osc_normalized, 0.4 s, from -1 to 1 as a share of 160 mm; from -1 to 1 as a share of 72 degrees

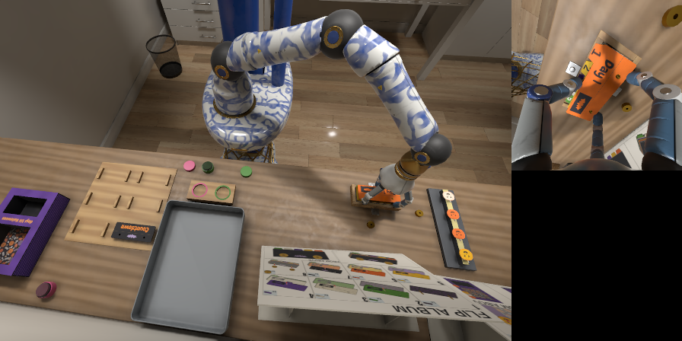R 350 511 47, 1 -1 -100, 100 0 1, 79, tips 0 -33 147, 46 30 146, -46 29 147. Base. Camera 682 168 746, -47 -8 -88, -12 99 -2

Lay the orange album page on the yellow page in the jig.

[0.009, 0.001, -0.008, 0.000, 0.000, 0.000, 0.09, 0.000, -0.020, 0.009, 0.002, 0.010, 0.000, -0.002, 0.010, 0.000, 0.000, 0.000, 0.000]
